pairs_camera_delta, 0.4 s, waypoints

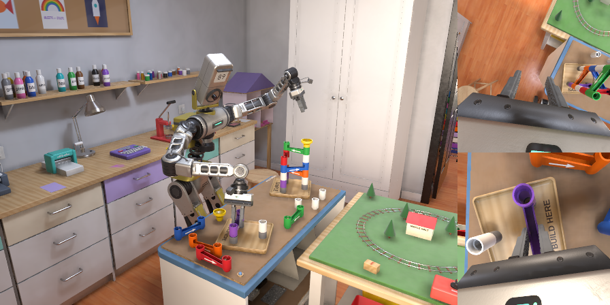R 33 282 1424, -7 100 -2, -97 -7 24, 19. L 424 -248 2012, 39 90 22, -40 37 -84, 50. Base. Camera 780, -2 -95 -31

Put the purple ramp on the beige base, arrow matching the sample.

R: position x=+1 y=+5 z=+2 rotation rx=+0.0 ry=+0.0 rz=-0.1 grip=-10 | L: position x=+0 y=+0 z=+0 rotation rx=+0.0 ry=+0.5 rz=+0.2
